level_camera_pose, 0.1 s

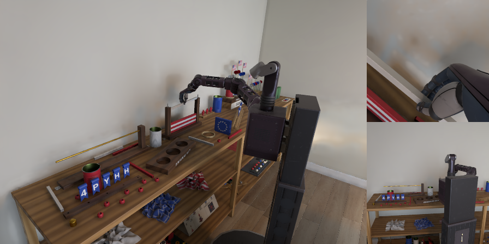R 14 482 1588, -4 100 -2, -81 -3 58, 8, tips 13 30 105, 18 50 106, 3 50 105, -11 49 101, -23 46 92. Base. Camera 701, 1 37 93, 100 -3 0
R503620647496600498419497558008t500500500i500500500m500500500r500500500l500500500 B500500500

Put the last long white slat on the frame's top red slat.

R503622647495600498419497558000t498510497i500493498m500498499
